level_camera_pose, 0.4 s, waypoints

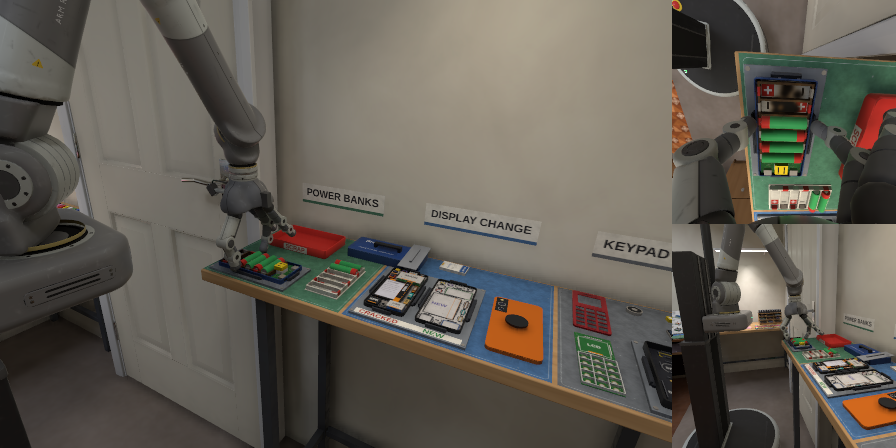R -188 368 794, 1 100 3, 48 -3 88, 74, tips 0 -50 175, 30 125 157, 0 47 178, -30 123 159. Base. Camera 406, 1 35 94, 100 -2 0
R453592448501600503548497588074t500500500i500500500m500500500r500500500 B500500500

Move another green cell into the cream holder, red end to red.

R453592449501600503548497588064t500505501m500495501r500503497
